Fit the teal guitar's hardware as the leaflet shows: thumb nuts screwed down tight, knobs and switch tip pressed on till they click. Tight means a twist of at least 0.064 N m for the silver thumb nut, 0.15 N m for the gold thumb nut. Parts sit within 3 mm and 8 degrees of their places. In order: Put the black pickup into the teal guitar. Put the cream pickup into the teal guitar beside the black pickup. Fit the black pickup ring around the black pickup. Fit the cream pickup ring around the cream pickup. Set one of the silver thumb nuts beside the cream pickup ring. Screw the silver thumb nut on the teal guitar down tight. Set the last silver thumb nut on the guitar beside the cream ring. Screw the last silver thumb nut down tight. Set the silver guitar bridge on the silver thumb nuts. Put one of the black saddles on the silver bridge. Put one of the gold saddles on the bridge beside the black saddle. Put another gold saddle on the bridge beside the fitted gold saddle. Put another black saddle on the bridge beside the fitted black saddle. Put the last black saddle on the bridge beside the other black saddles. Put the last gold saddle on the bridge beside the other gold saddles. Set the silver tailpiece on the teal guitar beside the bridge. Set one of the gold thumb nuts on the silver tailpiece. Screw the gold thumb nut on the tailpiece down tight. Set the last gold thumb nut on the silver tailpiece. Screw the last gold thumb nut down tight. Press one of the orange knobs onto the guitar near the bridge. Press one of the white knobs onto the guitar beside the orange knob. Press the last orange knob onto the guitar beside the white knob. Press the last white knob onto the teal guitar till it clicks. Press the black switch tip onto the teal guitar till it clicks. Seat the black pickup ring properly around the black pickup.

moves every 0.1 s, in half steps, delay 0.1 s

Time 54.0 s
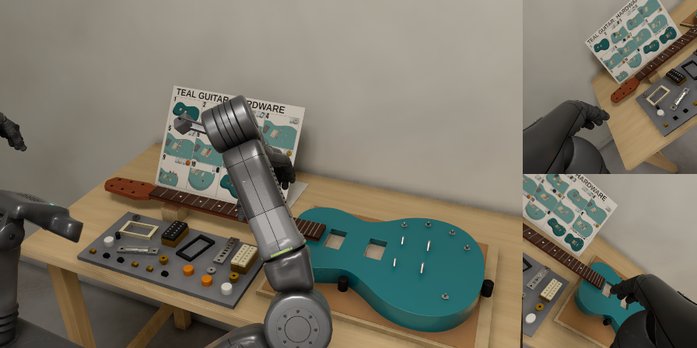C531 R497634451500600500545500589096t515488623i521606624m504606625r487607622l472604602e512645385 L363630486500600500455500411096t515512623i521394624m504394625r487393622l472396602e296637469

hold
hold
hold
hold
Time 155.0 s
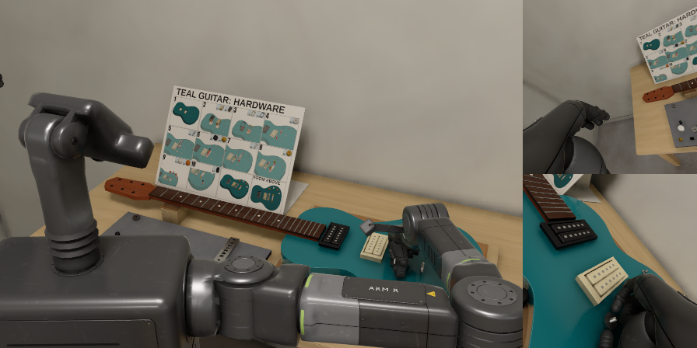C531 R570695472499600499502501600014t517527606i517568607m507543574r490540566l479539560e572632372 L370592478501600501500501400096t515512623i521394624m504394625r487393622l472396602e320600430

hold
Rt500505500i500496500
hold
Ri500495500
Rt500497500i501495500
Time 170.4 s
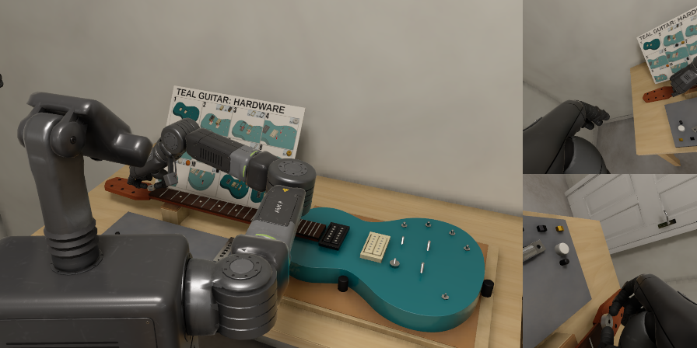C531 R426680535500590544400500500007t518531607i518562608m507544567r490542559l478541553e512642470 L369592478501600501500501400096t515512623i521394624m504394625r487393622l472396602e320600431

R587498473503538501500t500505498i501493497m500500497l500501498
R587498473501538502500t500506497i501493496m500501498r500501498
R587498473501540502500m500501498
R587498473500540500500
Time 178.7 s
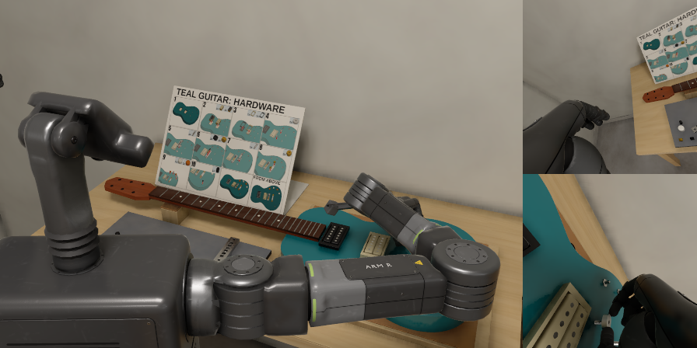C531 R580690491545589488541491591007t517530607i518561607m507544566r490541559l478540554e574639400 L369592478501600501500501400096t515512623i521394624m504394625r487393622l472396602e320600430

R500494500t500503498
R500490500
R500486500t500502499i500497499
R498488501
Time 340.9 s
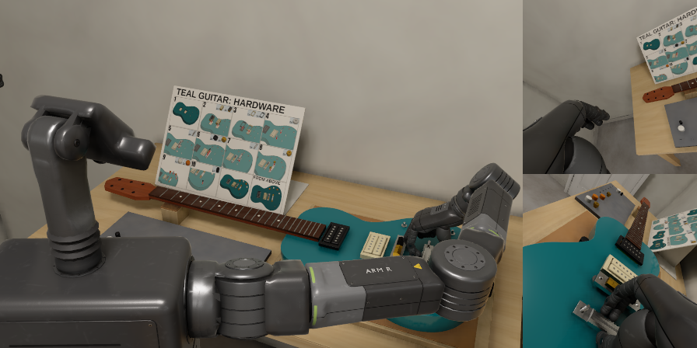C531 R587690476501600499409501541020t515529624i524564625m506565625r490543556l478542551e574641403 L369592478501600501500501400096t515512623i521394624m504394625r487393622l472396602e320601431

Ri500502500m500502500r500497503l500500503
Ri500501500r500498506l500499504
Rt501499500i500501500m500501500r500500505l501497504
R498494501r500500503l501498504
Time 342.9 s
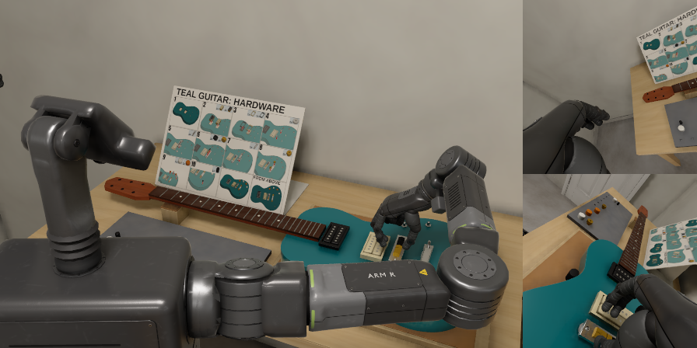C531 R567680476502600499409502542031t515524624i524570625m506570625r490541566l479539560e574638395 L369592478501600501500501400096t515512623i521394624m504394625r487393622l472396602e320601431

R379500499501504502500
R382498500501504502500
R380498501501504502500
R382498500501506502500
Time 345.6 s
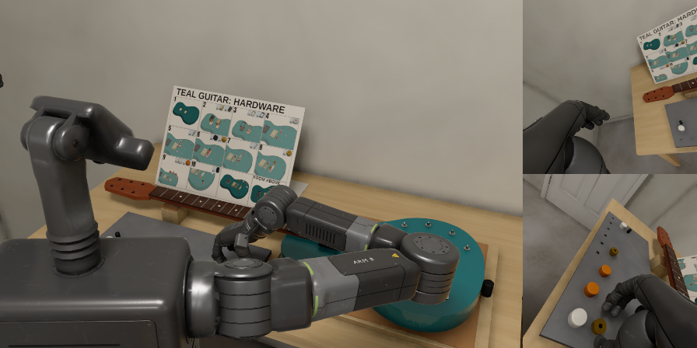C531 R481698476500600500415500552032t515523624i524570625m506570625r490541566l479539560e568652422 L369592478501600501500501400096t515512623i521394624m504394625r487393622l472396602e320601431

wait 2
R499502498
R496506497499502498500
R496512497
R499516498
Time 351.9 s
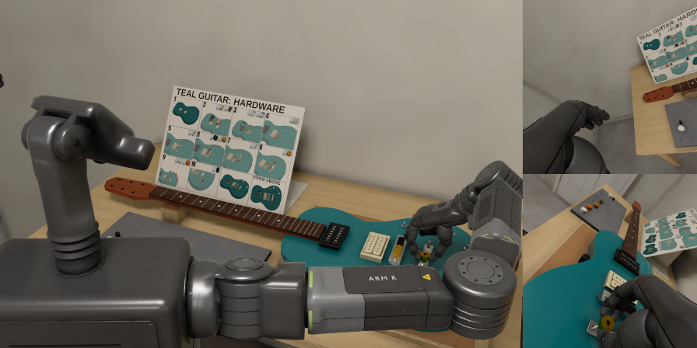C531 R583681466499600501413499548014t515532624i524561625m507562625r490543555l478542551e574636389 L369592478501600501500501400096t515512623i521394624m504394625r487393622l472396602e320601431

hold
hold
R497500499
R497504499
R497504499
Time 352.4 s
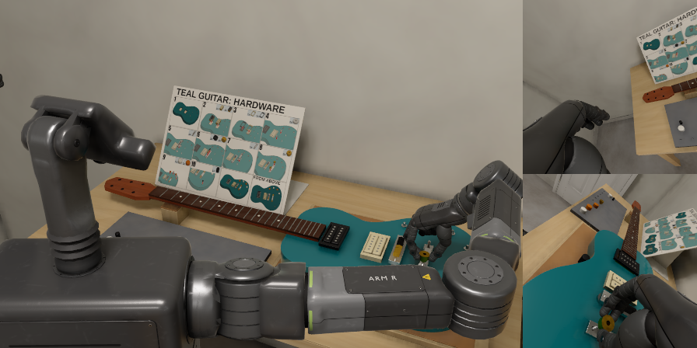C531 R583682466499600501413499548014t515532624i524561625m507562625r490543555l478542551e574636389 L369592478501600501500501400096t515512623i521394624m504394625r487393622l472396602e320601431

R497504499
R497506499
R497508499
hold
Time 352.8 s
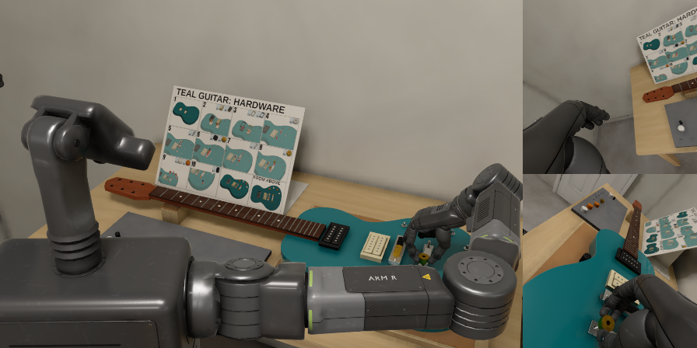C531 R583683466499600501412499548014t515532624i524561625m507562625r490543555l478542551e574635388 L370592478501600501500501400096t515512623i521394624m504394625r487393622l472396602e320601431

hold
hold
R498504501
R498510501
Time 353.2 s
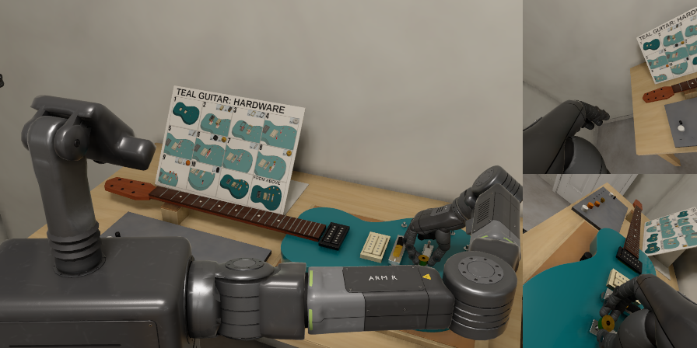C531 R583684466499600501413499548014t515532624i524561625m507562625r490543555l478542551e574635388 L370592478501600501500501400096t515512623i521394624m504394625r487393622l472396602e320601431

R498512501
R497510499t501507499i499498500m500496499
R497506499t500502500i500499500m500499500
Rt500499500i500501500m500501500
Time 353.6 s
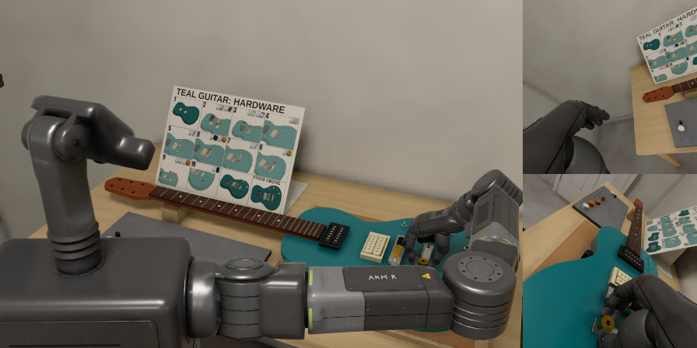C531 R583687466499600501413499548015t515532624i524561625m507562625r490543555l478542551e574636389 L370592478501600501500501400096t515512623i521394624m504394625r487393622l472396602e320601431

Ri500502500m500501500
Rt500499500i500502500m500502500
Rt500498500i500503500m500503500
Rt500497500i500503500m500503500
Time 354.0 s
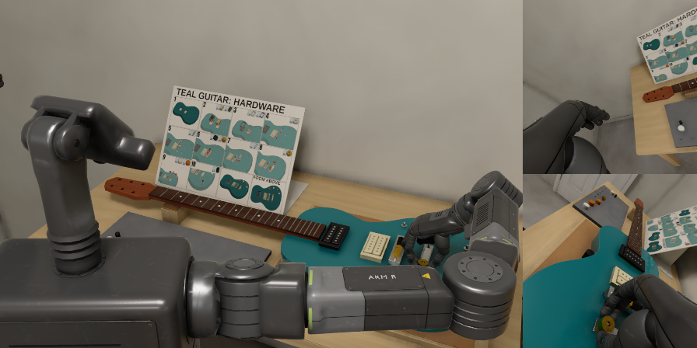C531 R583687466499600501413499548018t514530624i524562625m507564625r490543555l478542551e574635388 L369592478501600501500501400096t515512623i521394624m504394625r487393622l472396602e320601431

hold
Rt501498500i500502500r500499502l500499501
Ri500502500m500501500r500498506l501498505
Rt501499500r500499504l501497505
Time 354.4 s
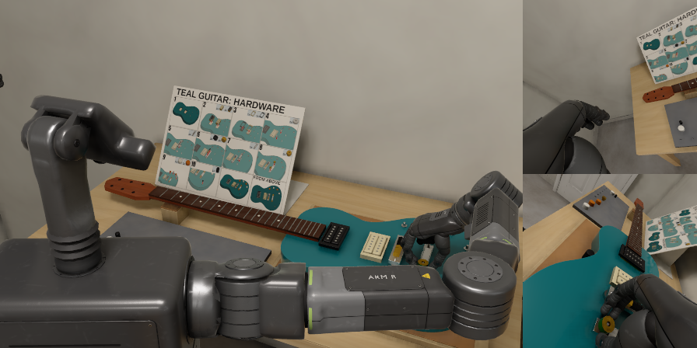C531 R583687466499600501412499548024t514527624i524565625m507567625r490543556l478542551e574635388 L369592478501600501500501400096t515512623i521394624m504394625r487393622l472396602e320601431

R498496501499500498500t500499500r500499507l501498505
R499496503i500501500l500500503
R509496500499500498500r500499505l500500503
R521498498
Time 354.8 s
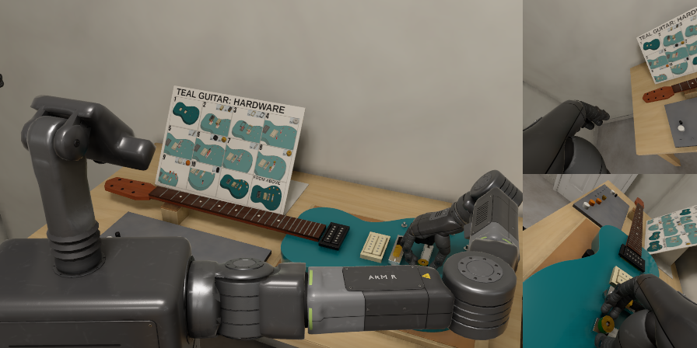C531 R583687466500600500412499548026t515526624i524567625m507567625r490541564l479539557e574636389 L369592478501600501500501400096t515512623i521394624m504394625r487393622l472396602e320601431

R530498512
R526498525l501500501
R488500521i498494500
R448500503i498492499
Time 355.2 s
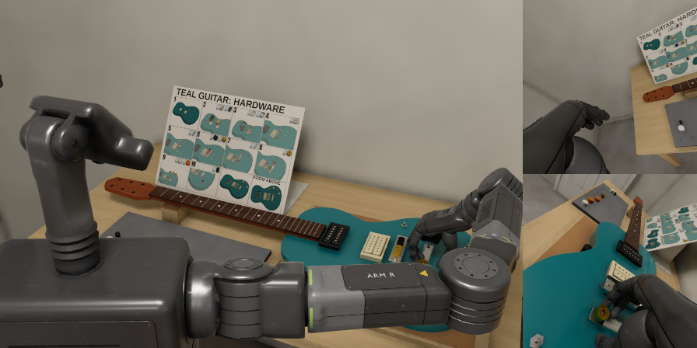C531 R588686468500600500412499548030t515526624i525574626m507568625r490540566l479539559e574638394 L369592478501600501500501400096t515512623i521394624m504394625r487393622l472396602e320601431

R435498476
R457496463i500499500
R504496476i500501500
R547496501t504507499
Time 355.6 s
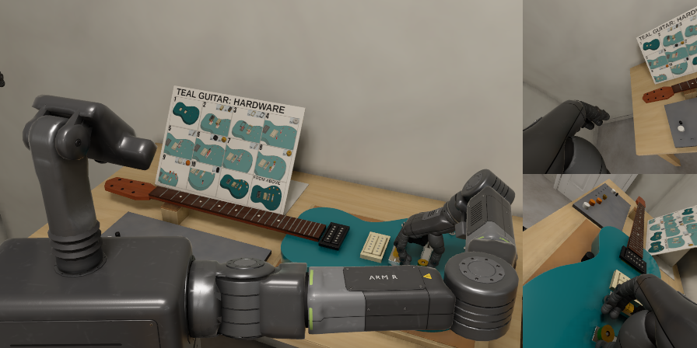C531 R579687466501600500413501549032t512520625i523566625m507568625r490540566l479539559e574634386 L370592478501600501500501400096t515512623i521394624m504394625r487393622l472396602e320601431

R561498524t501502500
R539500534
R493500521
R449498500i499493499
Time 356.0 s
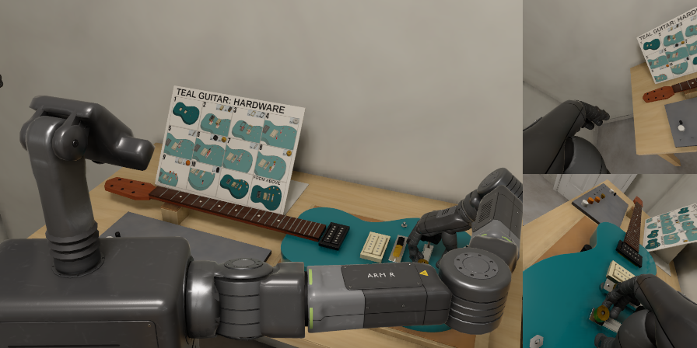C531 R587687469499600500412499548029t515526624i524573626m507568625r490540566l479539559e574637393 L369592478501600501500501400096t515512623i521394624m504394625r487393622l472396602e320601431

R435496476i500497500
R456496464i501500500
R504496476i500501500
R550496502t503507499
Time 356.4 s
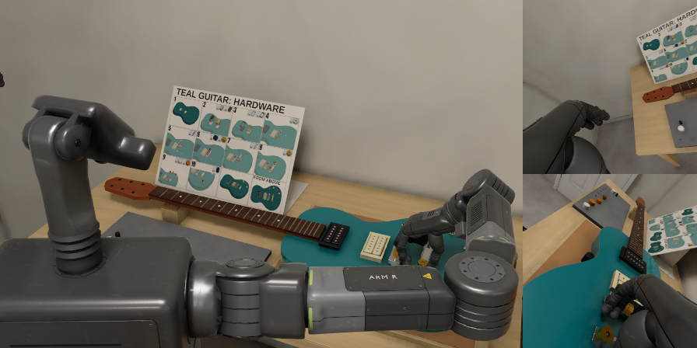C531 R579687466501600500413500548032t513520625i524567625m507568625r490540566l479539559e574634386 L370591478501600501500501400096t515512623i521394624m504394625r487393622l472396602e320601431

R562498526t501502499
R539502534
R491500522t500499500
R449498500i499493499
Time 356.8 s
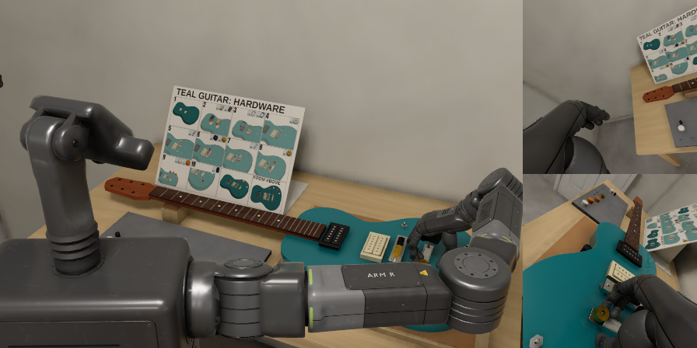C531 R588687469499600500412499548029t515527624i524573626m507568625r490540566l479539559e574637394 L369592478501600501500501400096t515512623i521394624m504394625r487393622l472396602e320601431

R435496476i500497500
R455496462i500499500
R504498476i500501500
R549496500t503507499
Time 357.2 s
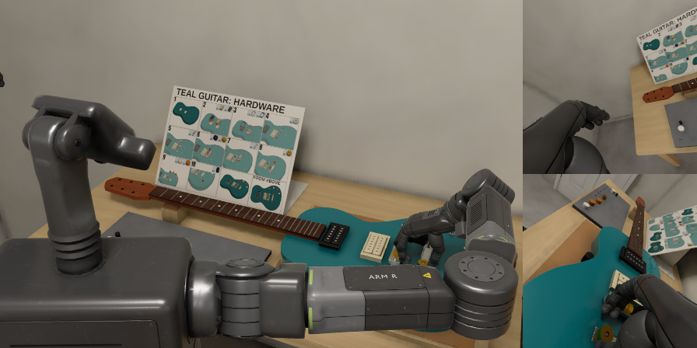C531 R580687467501600500413501549033t512520625i524567625m507568625r490540566l479539559e574634386 L370592478501600501500501400096t515512623i521394624m504394625r487393622l472396602e320601431

R562498526
R539500534t500501500
R491500522
R449498500i499493499
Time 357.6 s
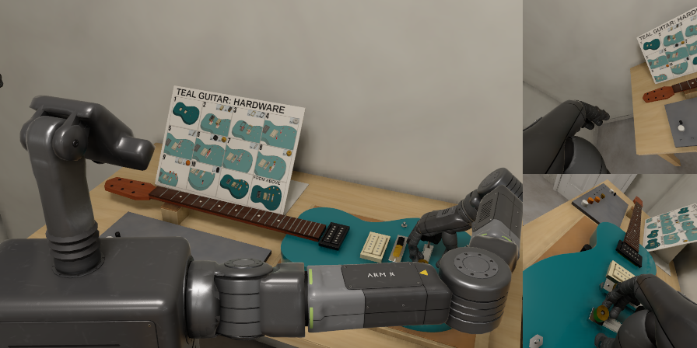C531 R587687469499600500412499548029t515526624i524573626m507568625r490540566l479539559e574637394 L369592478501600501500501400096t515512623i521394624m504394625r487393622l472396602e320601431

R437496475i500497500
R456496464i500499500
R504496476i500501500
R549498500t503507499
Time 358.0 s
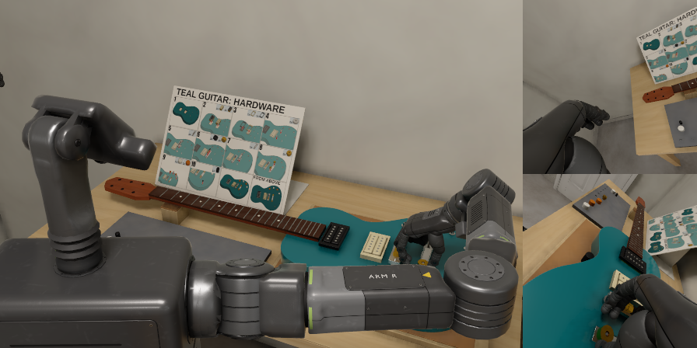C531 R579687466501600500413500549032t512520625i524567625m507568625r490540566l479539559e574634386 L370591478501600501500501400096t515512623i521394624m504394625r487393622l472396602e320601431

R562498526t501502500
R537500535
R491500522t500499500
R449498500i499493499
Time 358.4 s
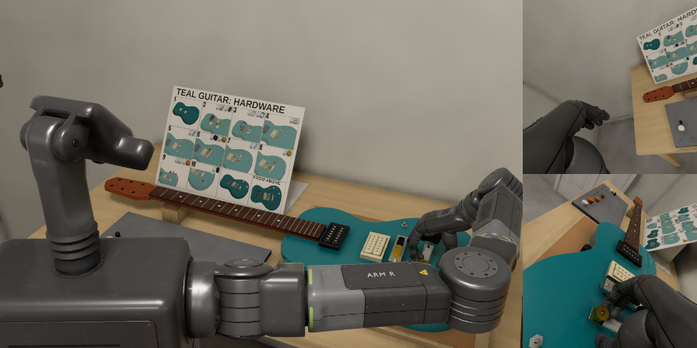C531 R588687469499600500412499548029t515526624i525573626m507568625r490540566l479539559e574637394 L369592478501600501500501400096t515512623i521394624m504394625r487393622l472396602e320601431

R437496475i500497500
R456496464i500499500e498480450
R504498476i500501500e499500480
R549496500t503507499
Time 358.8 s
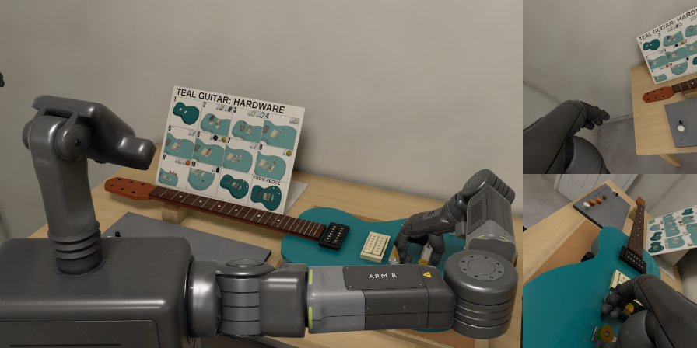C531 R580687467501600500413501549032t512520625i524567625m507568625r490540566l479539559e574634386 L370592478501600501500501400096t515512623i521394624m504394625r487393622l472396602e320601431

R561498524t501502500
R539500534
R492500524
R449500500i499493499
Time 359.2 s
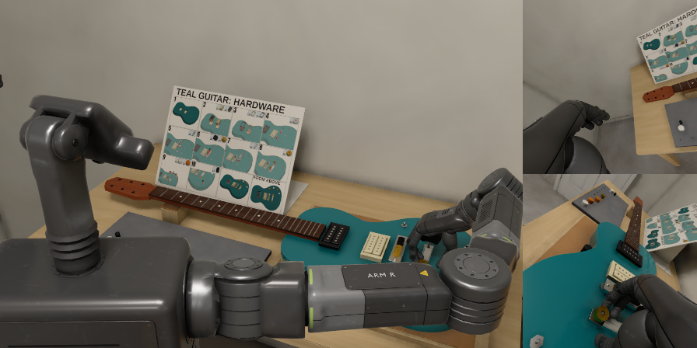C531 R588687469499600500412499548030t515526624i525574626m507568625r490540566l479539559e574637394 L369592478501600501500501400096t515512623i521394624m504394625r487393622l472396602e320601431

R434496474
R452494461i500499500
R482496464
R510498480t503507499i500501500
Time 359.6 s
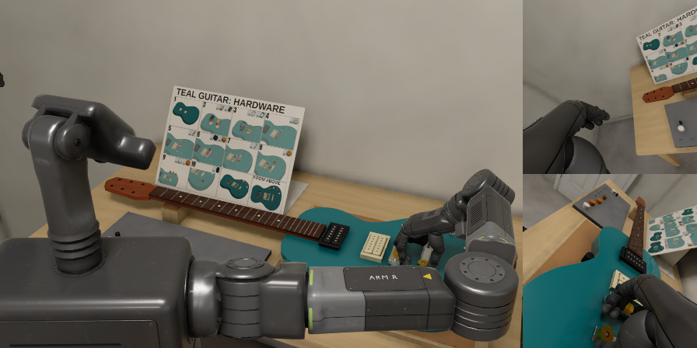C531 R580687467501600500413501549032t512520625i524567625m507568625r490540566l479539559e574634386 L370592478501600501500501400096t515512623i521394624m504394625r487393622l472396602e320601431

R527498505t500502500
R524500526
R512498525
hold
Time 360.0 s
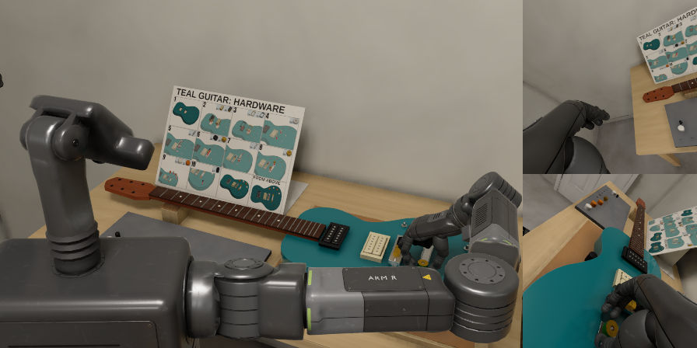C531 R582687464500600500413500549026t515526624i524568625m507568625r490540566l479539559e574635387 L369592478501600501500501400096t515512623i521394624m504394625r487393622l472396602e320601431

hold
hold
hold
hold
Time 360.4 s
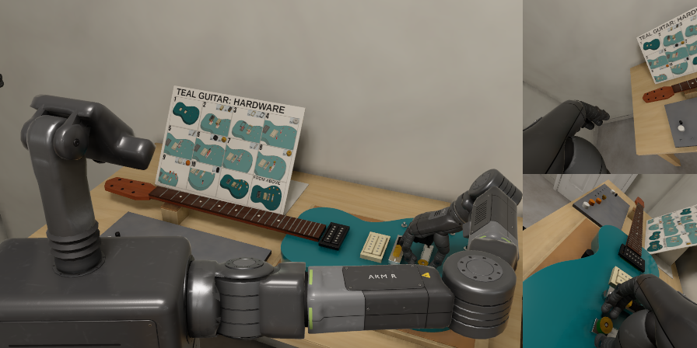C531 R583687467500600500413500548027t515526625i524568625m507568625r490540566l479539559e574635389 L369592478501600501500501400096t515512623i521394624m504394625r487393622l472396602e320601431

hold
R500500500
hold
hold
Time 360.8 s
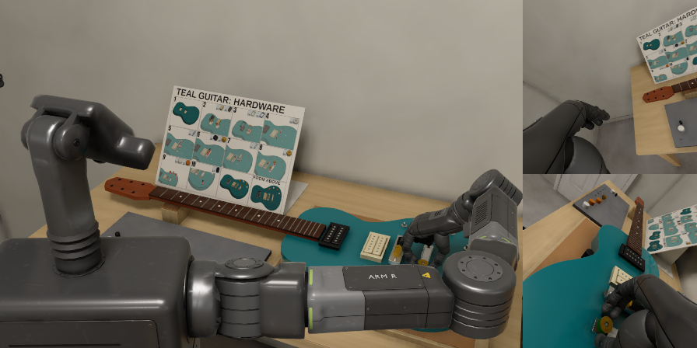C531 R583687467500600500413500548027t515526625i524568625m507568625r490540566l479539559e574635389 L370592478501600501500501400096t515512623i521394624m504394625r487393622l472396602e320601431

hold
R510498497
R522496496
R532496511
R526498525
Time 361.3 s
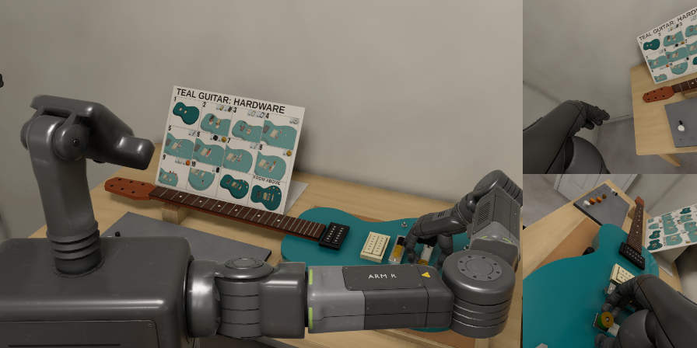C531 R585687466500600500412500548028t515526625i524570625m507568625r490540566l479539559e574636390 L369592478501600501500501400096t515512623i521394624m504394625r487393622l472396602e320601431

R488500521i499493499
R450500502i499491499
R438498477
R456494464i500499500
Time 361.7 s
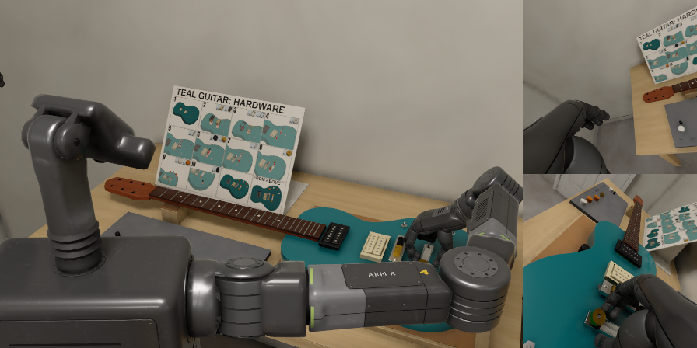C531 R584687469500600500413500548026t515526625i524567625m507568625r490540566l479539559e575637392 L370592478501600501500501400096t515512623i521394624m504394625r487393622l472396602e320601431

R504496476i500502500
R547496501t504506499
R562498526t501502499
R539500534
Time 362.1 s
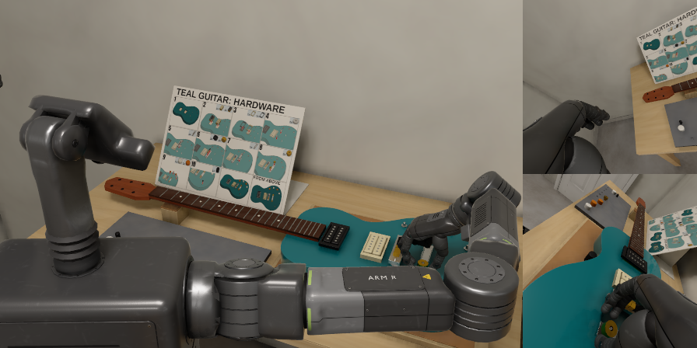C531 R583687465500600500413500549027t515526625i524567625m507568625r490540566l479539559e574635388 L369591477501600501500501400096t515512623i521394624m504394625r487393622l472396602e320601431

R493500521t500499500
R449498500i499493499
R435496476
R455496462i500499500
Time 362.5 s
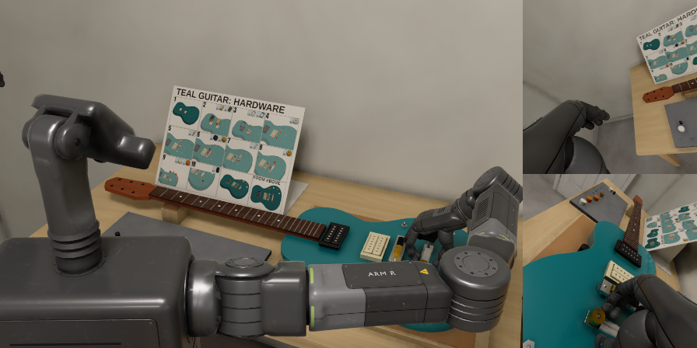C531 R584687469500600500413500548027t515526624i524568625m507568625r490540566l479539559e575637392 L370592478501600501500501400096t515512623i521394624m504394625r487393622l472396602e320601431

R504496476t503504500
R549498500t503507499i500501500
R562498526t500502500
R539500534
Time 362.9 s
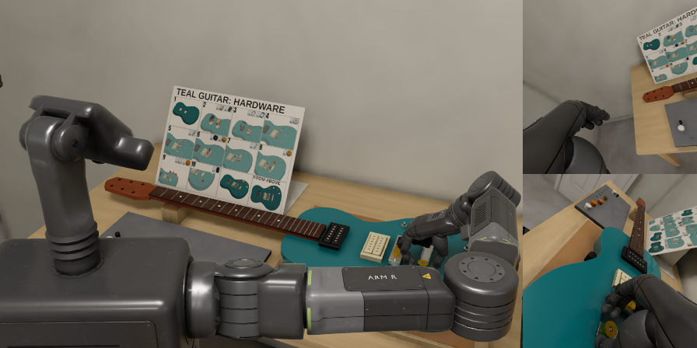C531 R583686465500600500413500548027t515525624i524567625m507568625r490540566l479539559e574635388 L369591477501600501500501400096t515512623i521394624m504394625r487393622l472396602e320601431

R491500522
R449498500i498493499
R437496475
R457496463i500499500
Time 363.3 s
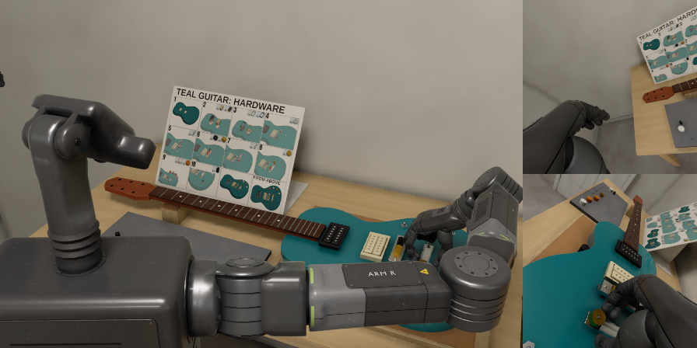C531 R584687469500600500413500548027t515526624i524568625m507568625r490540566l479539559e575636392 L370592478501600501500501400096t515512623i521394624m504394625r487393622l472396602e320601431

R504498476
R550496502t504506499
R562498526t501502499
R539500534
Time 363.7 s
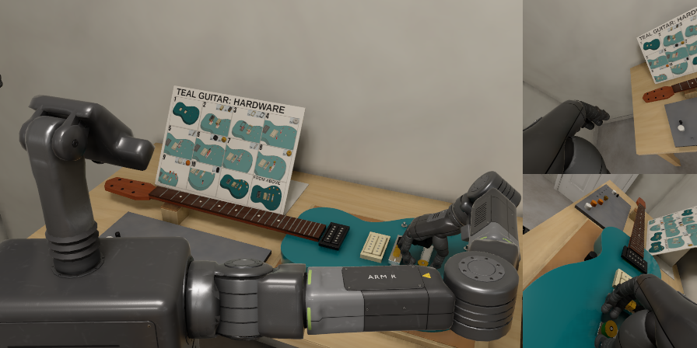C531 R582687465500600500413500548027t514525625i524567625m507568625r490540566l479539559e574634388 L369591477501600501500501400096t515512623i521394624m504394625r487393622l472396602e320601431

R491500522t500499500
R449498500i498493499
R437498475i499497500
R456496464i500499500
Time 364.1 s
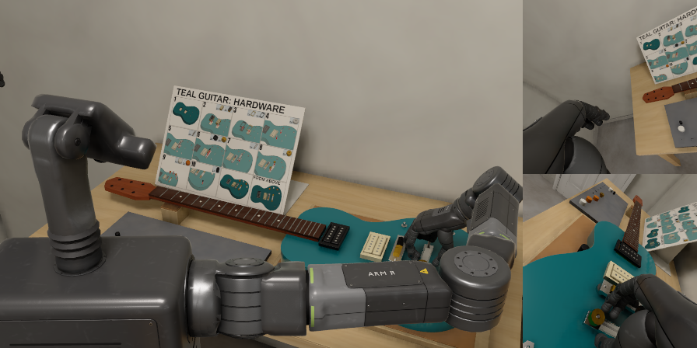C531 R584687469500600500413500548027t515526624i524568625m507568625r490540566l479539559e575636392 L370592478501600501500501400096t515512623i521394624m504394625r487393622l472396602e320601431

R504496476t503504500i501501500
R549496500t502507500
R561498524t500502500i500501500
R539500534
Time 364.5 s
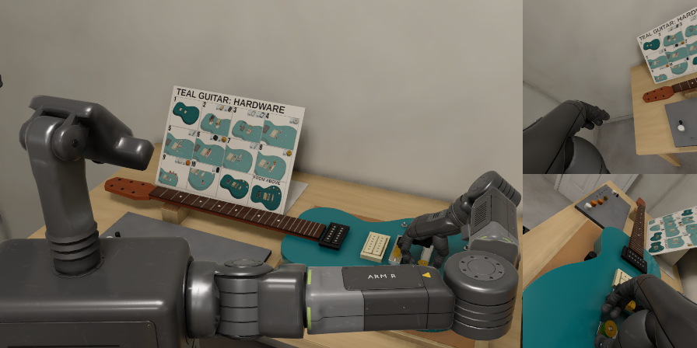C531 R584686465500600500413500548027t515526624i524568625m507568625r490540566l479539559e574634388 L369591477501600501500501400096t515512623i521394624m504394625r487393622l472396602e320601431

R491500522
R449500500i498492499
R437498475
R456496464i500499500e498480450
